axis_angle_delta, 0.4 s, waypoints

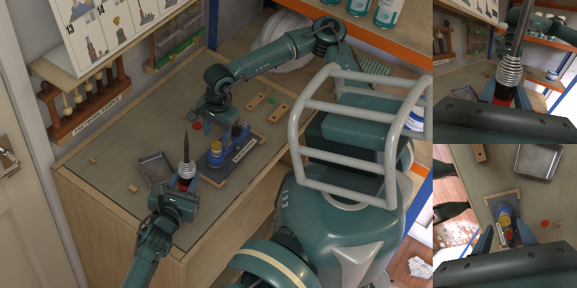R 437 -144 1024, -1 0 -100, 100 0 -1, 50. L 385 44 1089, 32 -94 -9, -95 -32 0, 35. Base. Camera -99 639 2101, 37 -54 -76, -80 -60 4

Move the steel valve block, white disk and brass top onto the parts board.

right position: -0.1 0.2 -1.2; rotation: 0.55 -0.82 0.14 0.3; gripper: 4.4
left position: 0.0 -0.1 0.3; rotation: -0.63 -0.77 0.14 0.2; gripper: 2.6
base: 0.0 0.0 0.0
